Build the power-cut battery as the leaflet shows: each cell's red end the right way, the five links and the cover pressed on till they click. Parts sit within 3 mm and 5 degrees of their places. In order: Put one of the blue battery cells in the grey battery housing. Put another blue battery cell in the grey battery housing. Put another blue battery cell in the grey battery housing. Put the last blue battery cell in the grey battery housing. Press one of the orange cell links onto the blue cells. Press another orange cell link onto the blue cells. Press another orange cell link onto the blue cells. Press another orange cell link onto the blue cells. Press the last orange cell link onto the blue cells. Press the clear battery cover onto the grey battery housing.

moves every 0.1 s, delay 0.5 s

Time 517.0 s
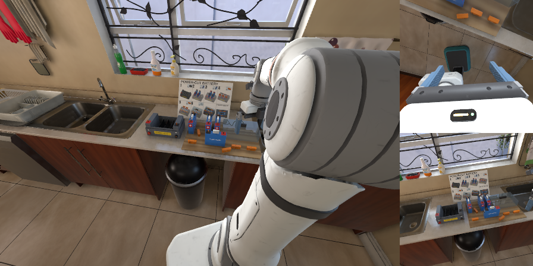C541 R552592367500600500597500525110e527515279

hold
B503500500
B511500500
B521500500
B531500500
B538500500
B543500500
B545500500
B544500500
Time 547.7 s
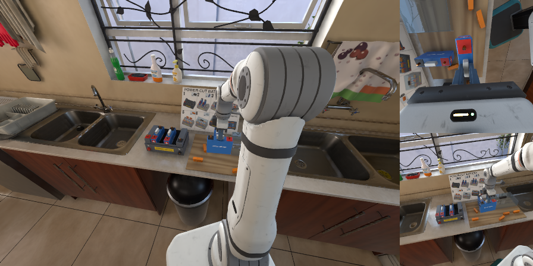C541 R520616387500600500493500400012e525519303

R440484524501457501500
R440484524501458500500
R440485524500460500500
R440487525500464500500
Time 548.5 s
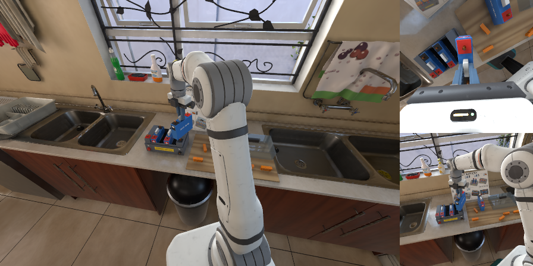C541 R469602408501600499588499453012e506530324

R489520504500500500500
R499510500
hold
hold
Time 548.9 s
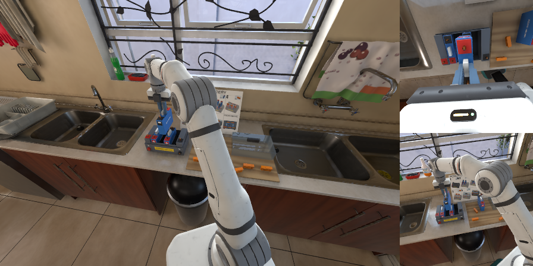C541 R447605417500600500598499483012e492543336

hold
hold
hold
R501496499
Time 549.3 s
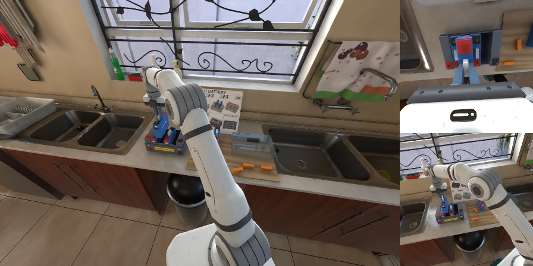C541 R443611419501600500599499483012e490546338

R502496498
hold
hold
hold
R500502499
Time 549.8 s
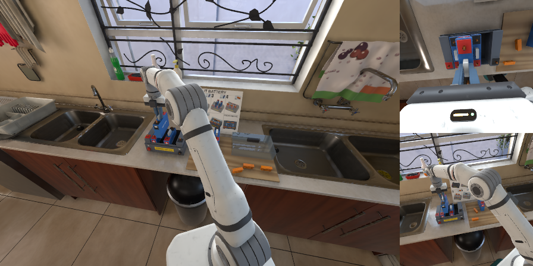C541 R444611419501600500598499483012e490546338

R500508499
R500513499
R500516499
R501519499
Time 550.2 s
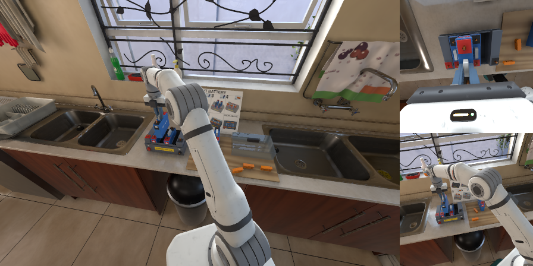C541 R444611419501600500598499483012e490545338

R501521499
R501522499
R501521499
R500520499
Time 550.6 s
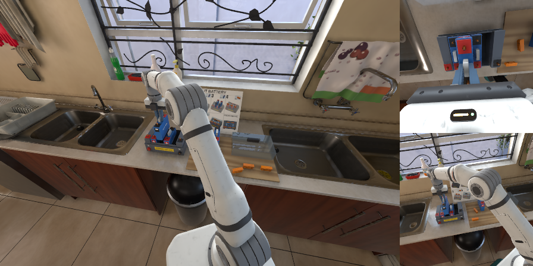C541 R444618419500600500598500483012e490546339

R501520499500500500500
R501517499
R501513499
R500509499
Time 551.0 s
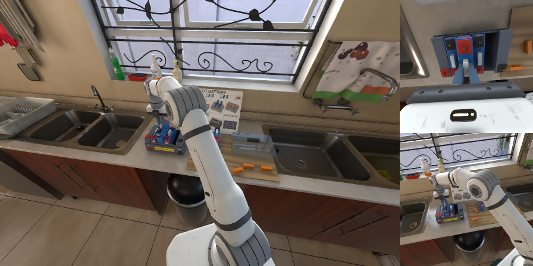C541 R444628419500600500599500483012e489548340

R500507499
hold
hold
hold
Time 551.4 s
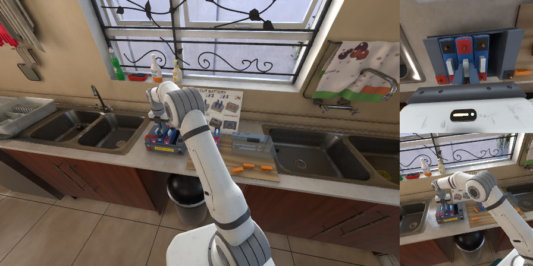C541 R444637419500600500599500483012e488550342

R501502499500500500510
hold
hold
hold
hold
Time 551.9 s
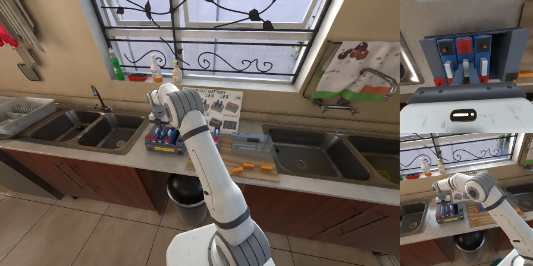C541 R444639419500600500599500483012e488551342

hold
R500498500
R500490500
R500479500
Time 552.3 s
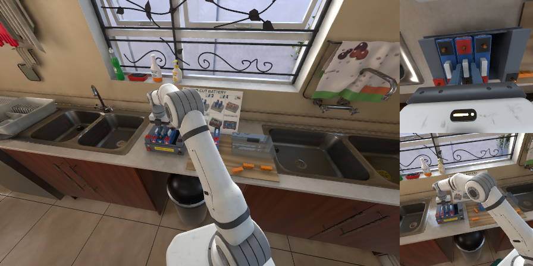C541 R444640419500600500599500483022e488551342

R503463500
R509452500500500500508
R524456499
R541468499
R554483499
R560495499
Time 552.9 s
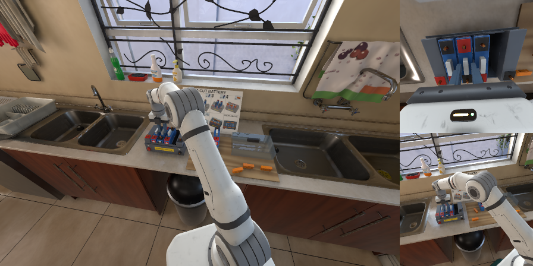C541 R444634419500600500599500483022e489548341

R562504498
R563509499
R563511499
R563511499
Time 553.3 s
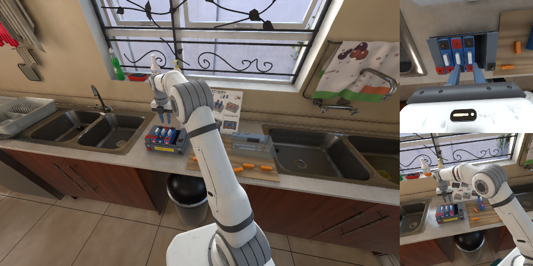C541 R457617418500600500599500483030e498540335

R562511498
R562511498
R560512499
R556514499
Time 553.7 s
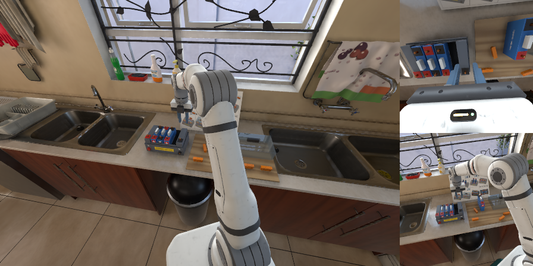C541 R483620418500600500599500483030e511534332

R542514499
R526512499
R511507499
R503502500
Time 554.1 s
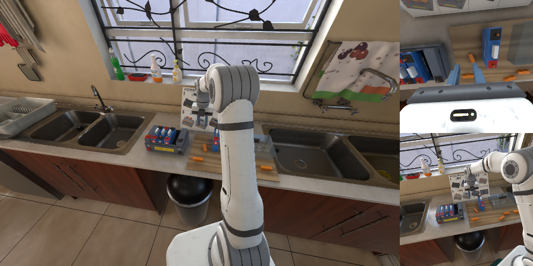C541 R510625417499600500599501483030e521532331

hold
hold
hold
hold
